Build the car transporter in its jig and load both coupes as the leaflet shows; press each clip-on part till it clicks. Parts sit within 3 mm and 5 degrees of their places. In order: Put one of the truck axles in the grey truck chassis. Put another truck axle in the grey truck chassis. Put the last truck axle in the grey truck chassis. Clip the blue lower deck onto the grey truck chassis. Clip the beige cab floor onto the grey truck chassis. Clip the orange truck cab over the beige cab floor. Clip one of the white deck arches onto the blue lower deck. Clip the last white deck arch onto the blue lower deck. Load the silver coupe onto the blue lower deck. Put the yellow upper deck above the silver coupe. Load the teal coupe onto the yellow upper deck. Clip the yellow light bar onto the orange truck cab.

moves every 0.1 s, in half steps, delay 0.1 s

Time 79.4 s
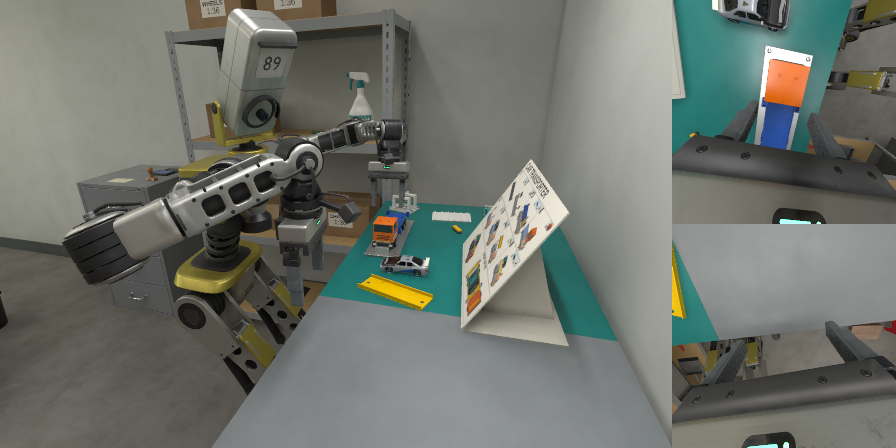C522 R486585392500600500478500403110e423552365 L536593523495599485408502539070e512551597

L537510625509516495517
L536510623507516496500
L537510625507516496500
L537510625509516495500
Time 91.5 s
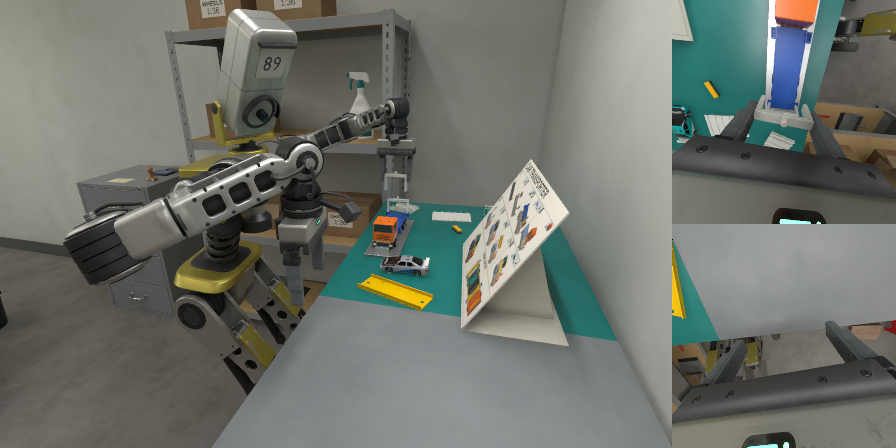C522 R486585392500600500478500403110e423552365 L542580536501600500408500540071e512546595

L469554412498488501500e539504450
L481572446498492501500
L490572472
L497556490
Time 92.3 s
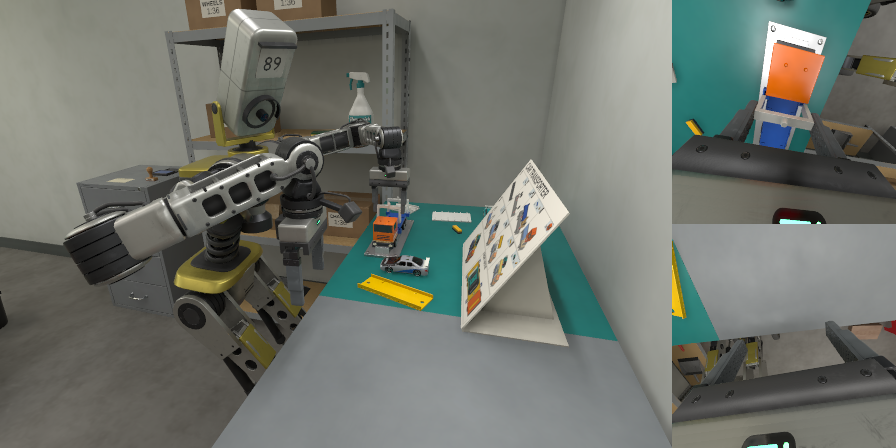C522 R486585392500600500478500403110e423552365 L536599519500600500405500532071e519551588

L498512501
L498524501500498500500
L500524503
L498516501
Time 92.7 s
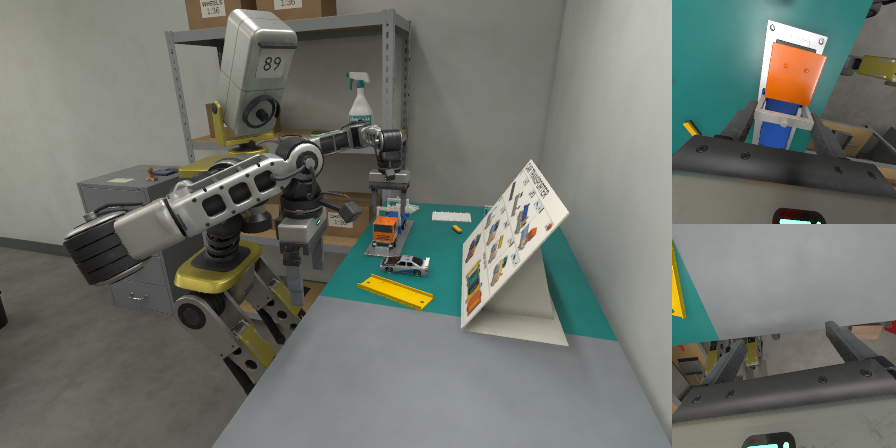C522 R486585392500600500478500403110e423552365 L536602519500600500405500532071e519552589

L500512500
L502510499
hold
hold
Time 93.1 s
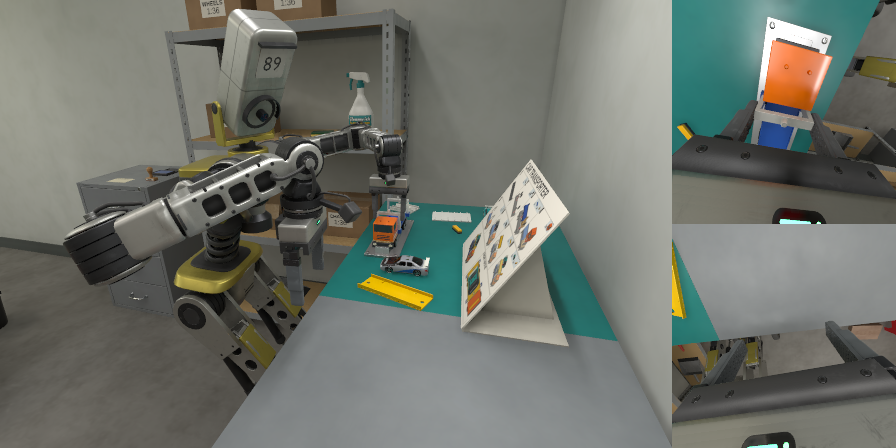C522 R486585392500600500478500403110e423552365 L536605519500600500405500532071e519553589

hold
L500508500
L500516500
L498518501
L498524501
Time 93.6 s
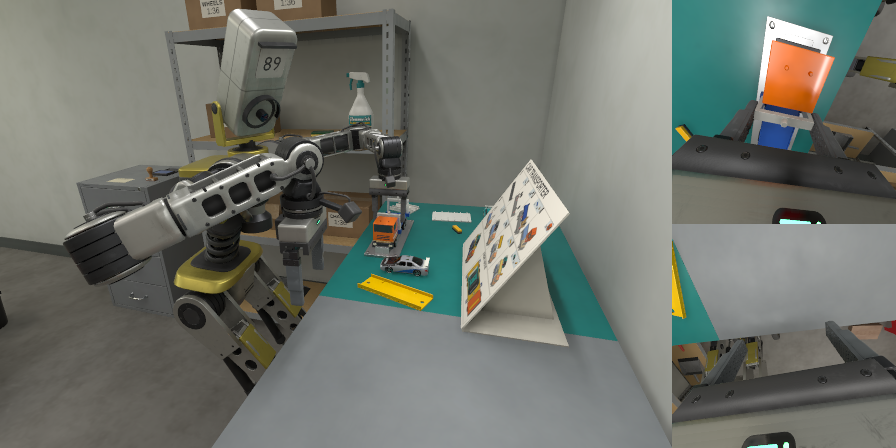C522 R486585392500600500478500403110e423552365 L536606519500600500405500532071e519554589

hold
hold
L500514500
L500506500
L500504500
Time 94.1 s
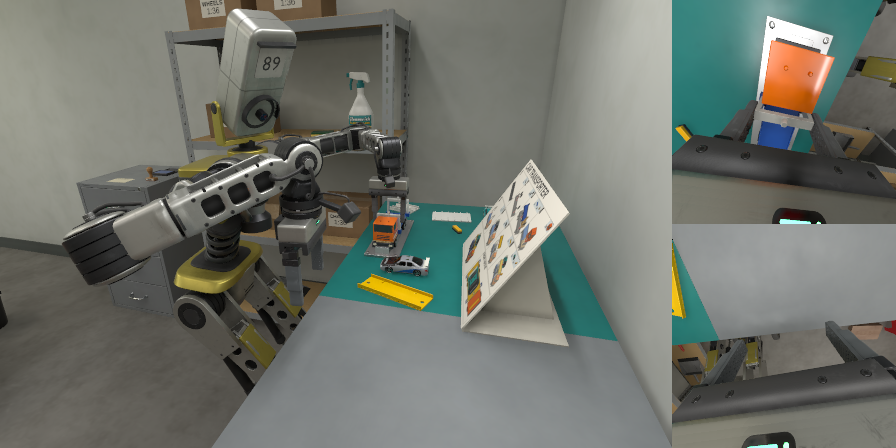C522 R486585392500600500478500403110e423552365 L536606519500600500405500532071e519554589

hold
hold
hold
L500500500500500500500
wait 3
L500500500500500500511
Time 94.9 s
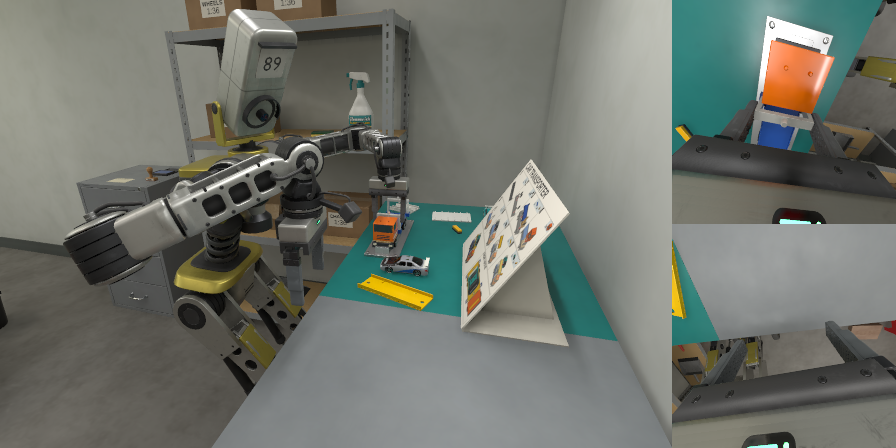C522 R486585392500600500478500403110e423552365 L536606519500600500405500532071e519554589

hold
hold
hold
L500492500
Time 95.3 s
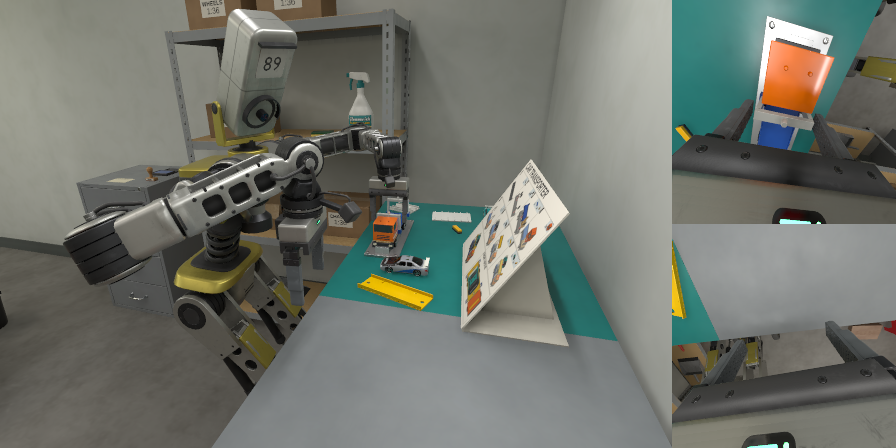C522 R486585392500600500478500403110e423552365 L536606519500600500405500532082e519554589

L500474500
L502458493500508500500
L504452476500528500500
L505458455500548500500
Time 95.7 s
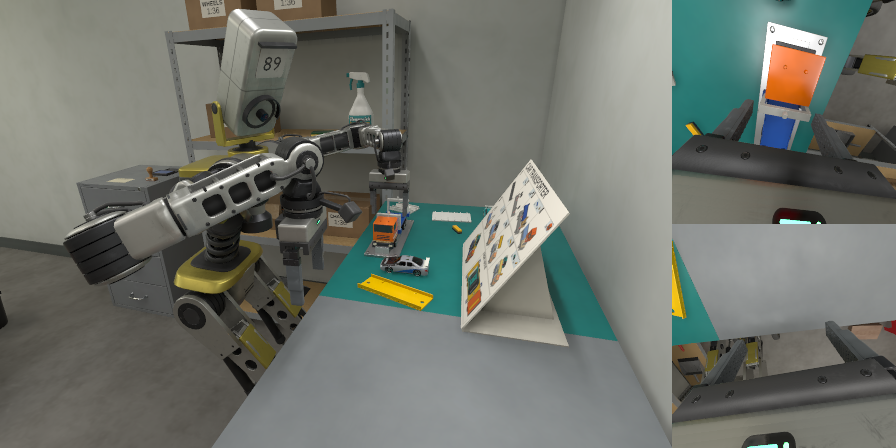C522 R486585392500600500478500403110e423552365 L537597515500600500411500545082e520551586

L508478431500566500500
L510494417500576500500
L510500412500578500500
L510500412500580500487
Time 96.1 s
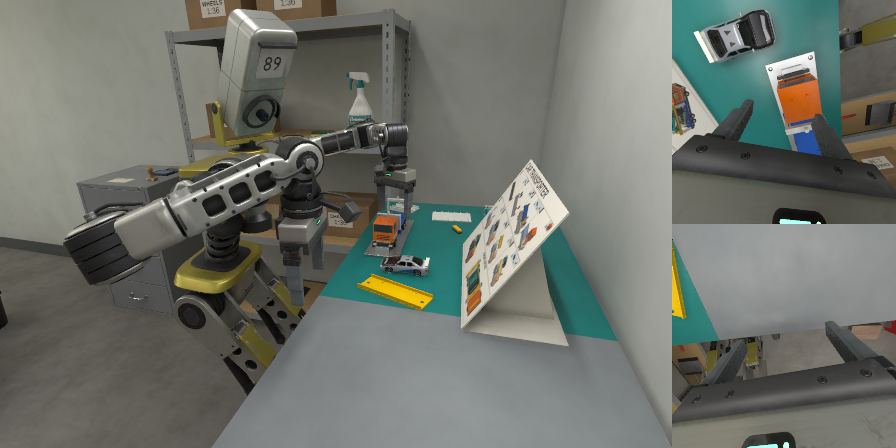C522 R486585392500600500478500403110e423552365 L539595499500600500443500582082e527549570

L509502413500580500500
L509508416499580498500
L510522420499580498500
L510540433499572498500
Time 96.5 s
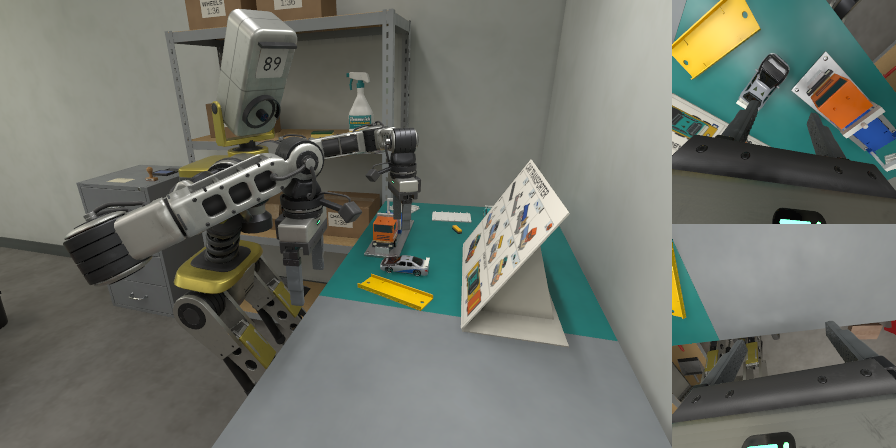C522 R486585392500600500478500403110e423552365 L541597481500600501502499600069e531551551

L506556454499556498500
L503560475497536500500
L502552490498516501500
L502536499500504500500
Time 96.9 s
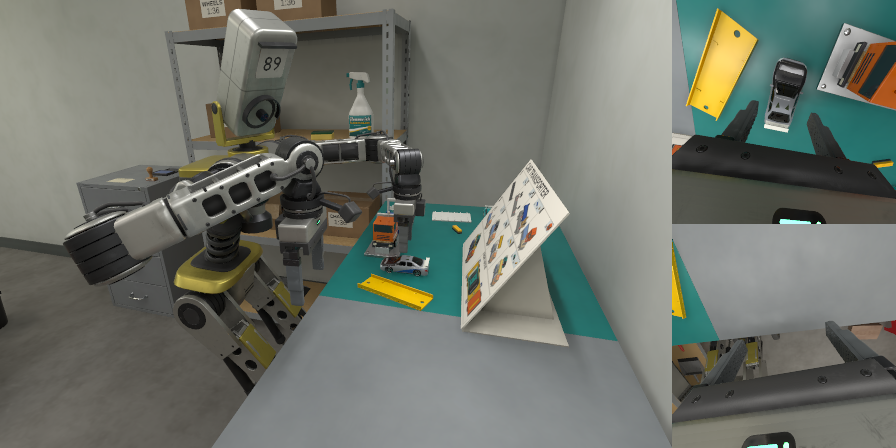C522 R486585392500600500478500403110e423552365 L542609474499600500531500595069e532557545

L500516500
hold
hold
L503524500
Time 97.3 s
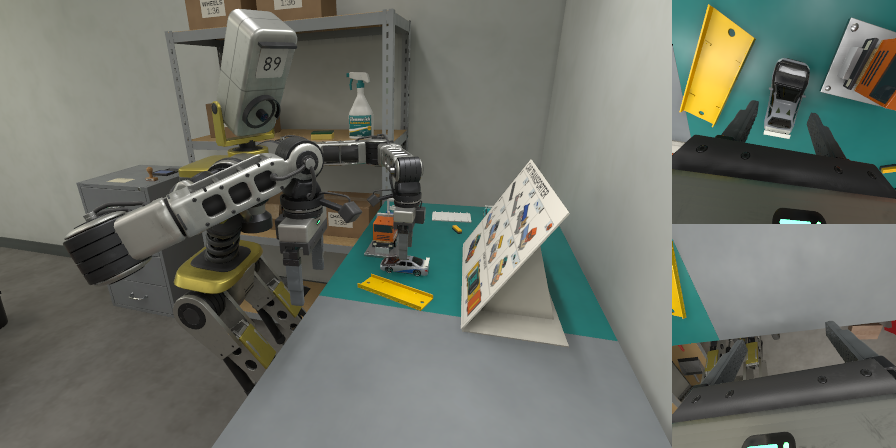C522 R486585392500600500478500403110e423552365 L542611474500600500531500595069e532558545

L504548499
L504552499
L500540500
L500522500
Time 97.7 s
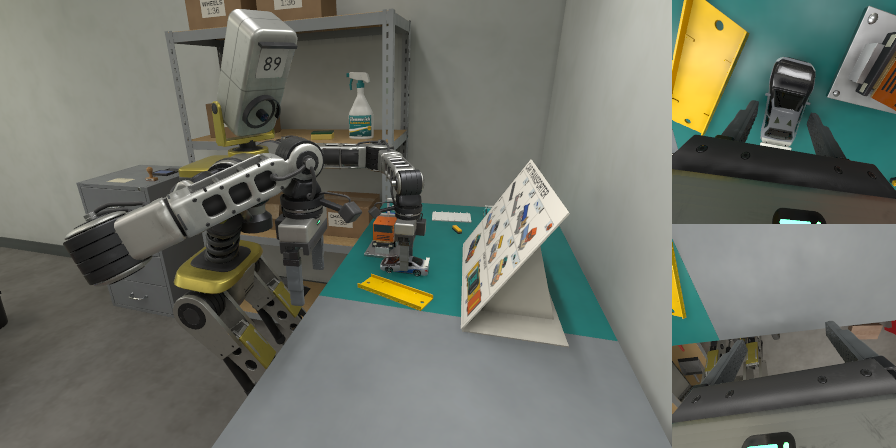C522 R486585392500600500478500403110e423552365 L542621474500600500531500595069e532563545

hold
L500500500
hold
L500500500500500500460
L500500500500500500460
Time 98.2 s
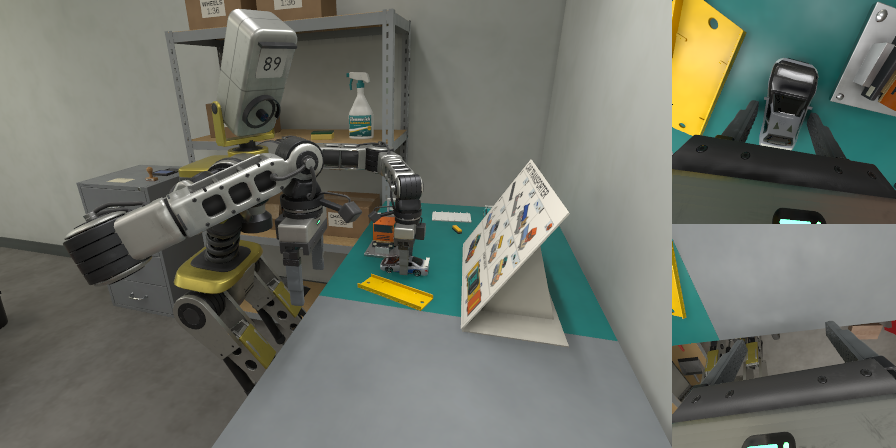C522 R486585392500600500478500403110e423552365 L542622474500600500531500595069e532563545

L500500500500500500460
L500500500500500500490
L500496500500500500490
L500480500500500500490
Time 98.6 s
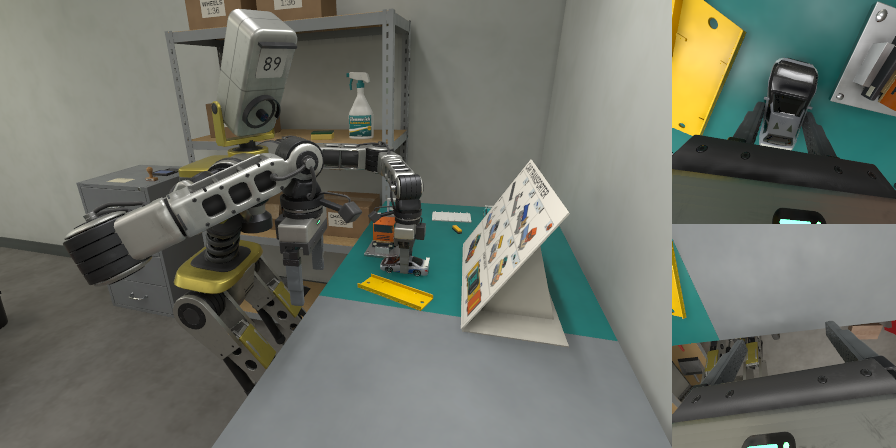C522 R486585392500600500478500403110e423552365 L542622474500600500531500595053e532563545

L500460500
L500438503
L501420507500496500500
L500406526500474500500e497444525
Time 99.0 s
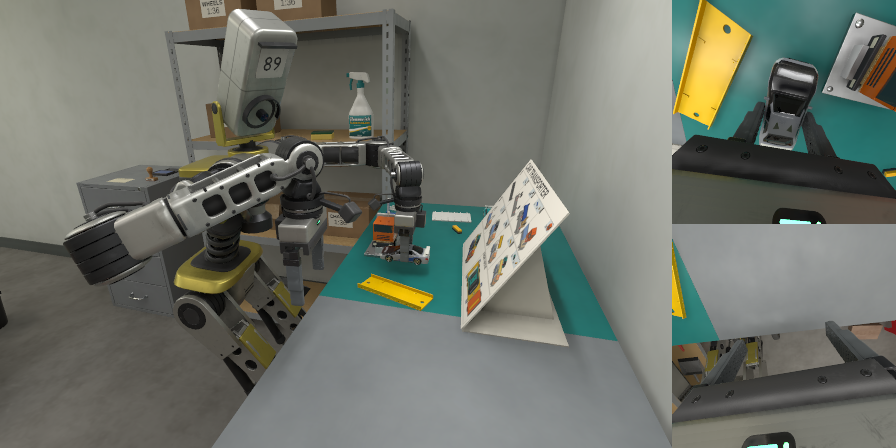C522 R486585392500600500478500403110e423552365 L542609474500600500530500595053e532557546

L501406548500450500500e496444542
L501422574500436500500
L502444594501428502500
L502468607501426502500
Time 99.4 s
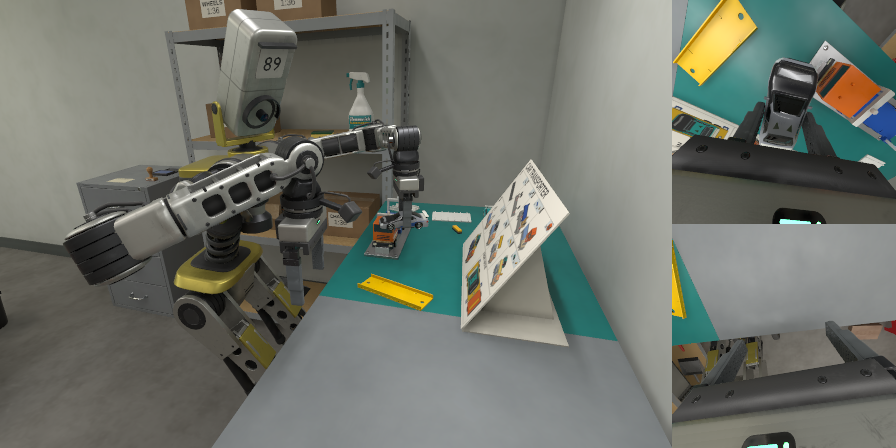C522 R486585392500600500478500403110e423552365 L542591490500600500485500599053e530548560

L501484612501426502500
L500492614501426502500
L501492615500428500500
L501492612500428500500
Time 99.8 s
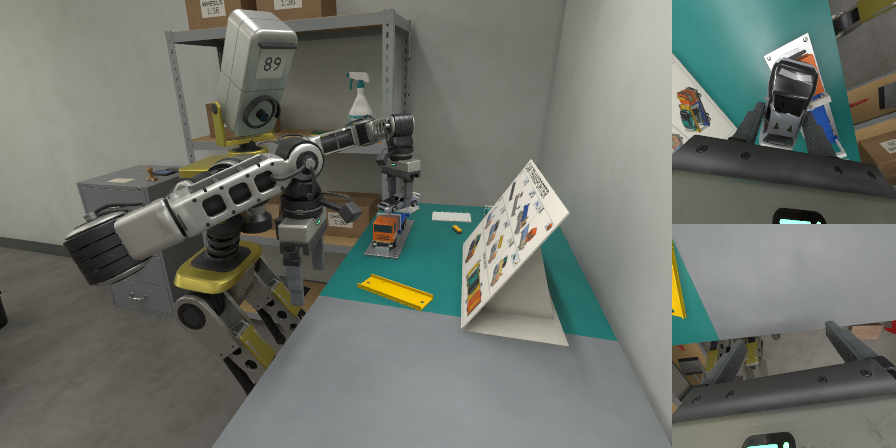C522 R486585392500600500478500403110e423552365 L542589515501600500434501575053e522548583

L500494608501430502500
L501502592501440502500
L501510571500452500500
L501520543501470502500
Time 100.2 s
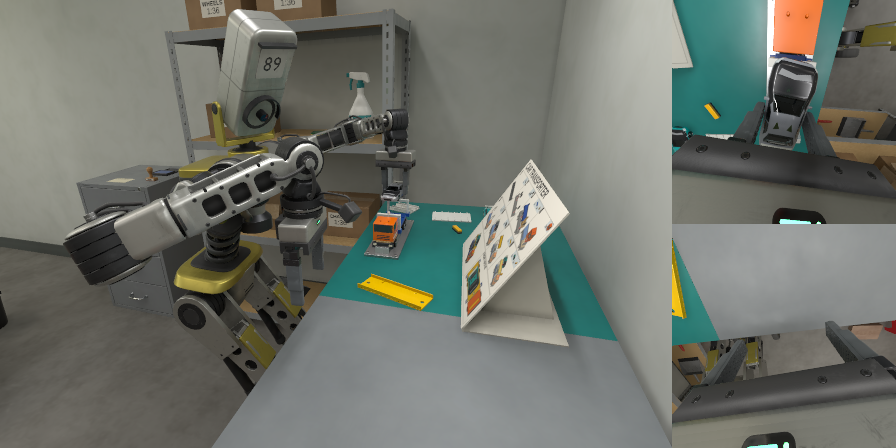C522 R486585392500600500478500403110e423552365 L542589535500600499407501538053e511550598

L501526517501486502500
L500518503
hold
L500500500
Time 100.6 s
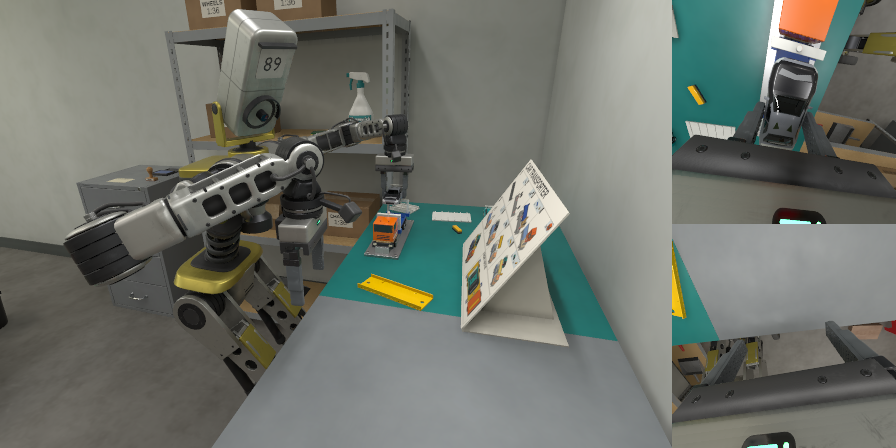C522 R486585392500600500478500403110e423552365 L542593537500600500405500532053e509551600

hold
L500502500
L498518501
L500538503
L500552500
